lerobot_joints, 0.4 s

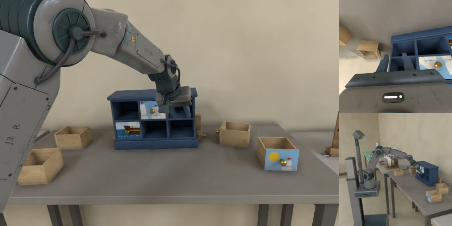R joints 39 28 35 90 -22 33 -5, 700 -138 171, 58 -6 -81, -9 99 -13, 38. Torso joints 429. Base. Camera -3 -377 416, 88 36 -30, 36 -93 -5
{"j1.pos": 38.7, "j2.pos": 27.8, "j3.pos": 34.8, "j4.pos": 89.6, "j5.pos": -21.9, "j6.pos": 32.6, "j7.pos": -4.8, "grip.pos": 35, "t1.pos": 428.9, "forward.pos": 0.0, "left.pos": 0.0, "turn_left.pos": 0.0}

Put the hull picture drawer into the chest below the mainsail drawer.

{"j1.pos": 43.6, "j2.pos": 38.4, "j3.pos": 34.9, "j4.pos": 80.7, "j5.pos": -21.7, "j6.pos": 32.2, "j7.pos": -6.2, "grip.pos": 35, "t1.pos": 429.4, "forward.pos": 0.0, "left.pos": 0.0, "turn_left.pos": 0.0}
